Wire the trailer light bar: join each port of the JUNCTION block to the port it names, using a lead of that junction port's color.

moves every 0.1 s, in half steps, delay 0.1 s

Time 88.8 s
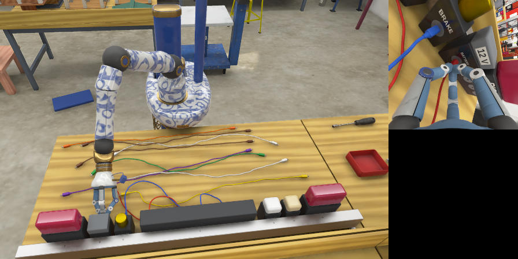C546 R424730366510554416418457463000t500491647i502503645m491504646e432628462

hold
R507502485t500507497
R505502490t500502498i502499499m503499498e504504494
R502500499t500493499i510504501m496504499e503500497
R501500502t500487500i515508502m491507501
R498498507t500487500i514508502m490507501
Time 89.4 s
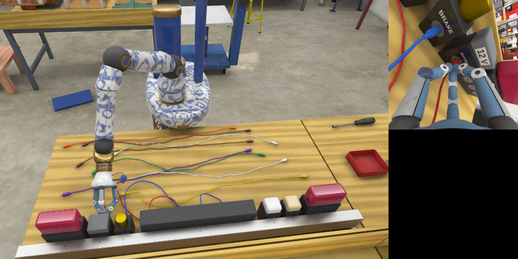C546 R424729366511553416418457462002t500490646i505503644m490505646e433628462

R503482520500502500500
R511466530500506500500t500497500
R520468531499518498500
R525478529501530497500
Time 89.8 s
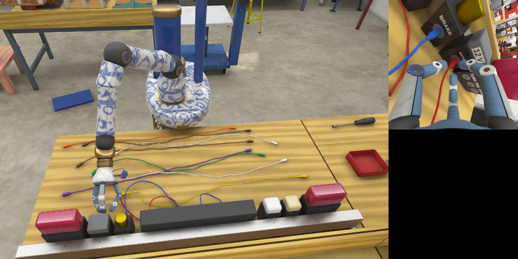C546 R425725371507553415416457466029t500477646i519511646m481511647e437621465

R529488526502536499500t500501500
R530492525502538499500
R533496526501540497500
R532496524499540498500
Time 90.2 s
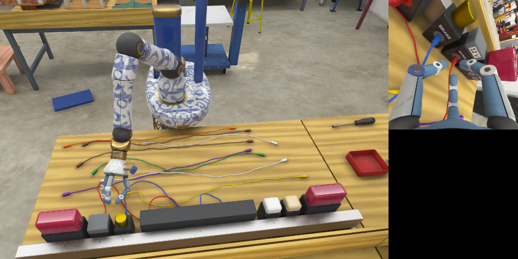C546 R430722376488554417410458486029t500478646i519511646m480512647e449615463

R532498524502538499500
R532500524502538499500
R534502524502540499500
R535502521502540499500
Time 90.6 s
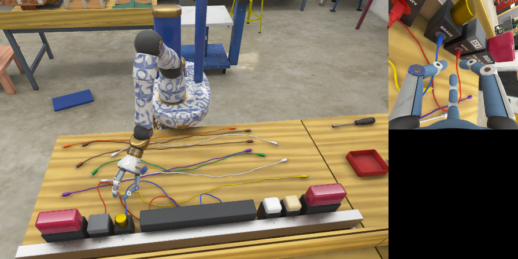C546 R436722382466555424410459511028t500478646i519511646m480512647e465612461

R535502521502540499500
R533504522501540497500
R533504522501540497500
R532506523502540499500
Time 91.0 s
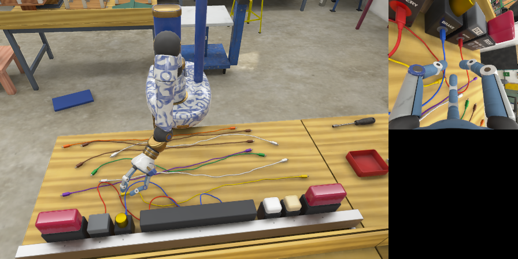C546 R442722387445556438416459537028t500478646i519511646m480512647e481612459

R532508523502538499500
R529512521502538499500
R525518521502540499500
R518524519502538499500
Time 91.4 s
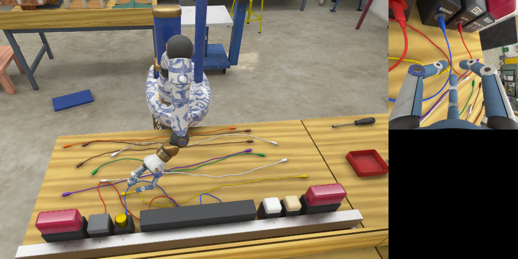C546 R448724393430556456430459559028t500478646i519511646m480512647e490615458

R504530511502530499500
R492534503502520499500
R491522499499510498500
hold
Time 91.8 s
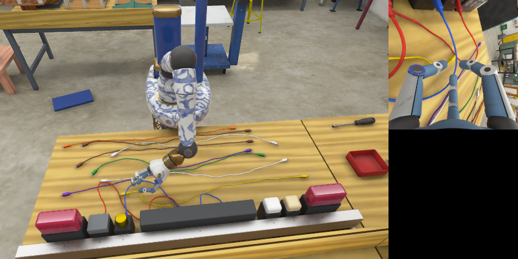C546 R449731396422557475446458573028t500478646i519511646m480512647e493623452

R498500501500500500500
hold
R500500500
hold
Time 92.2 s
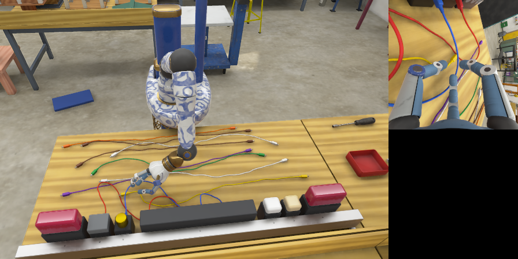C546 R449731396422557475446458573028t500478646i519511646m480512647e492623452

hold
hold
R477506496
R457514492500502500500
R447518489
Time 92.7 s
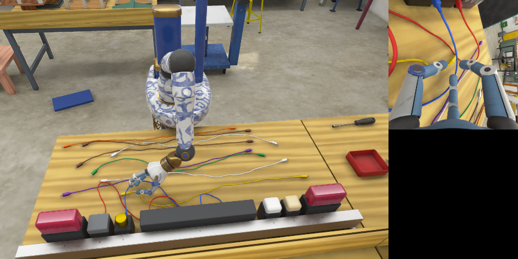C546 R445732396422557475447458574028t500478646i519511646m480512647e492624451

R450520491t500502500i498499500m503498500
R464524494t500508500i493496500m507496500
R480522497t500511500i490494500m510494500
R493516498t500502500i497498499m503498499
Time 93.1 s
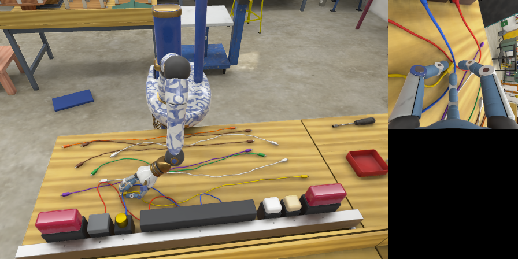C546 R436737394422557476447458574020t500483647i516510647m484509647e488628448

R497510499497500499500t500505497i493495496m508495496
R500510500t500507497i492495496m509494495
R500510500
hold
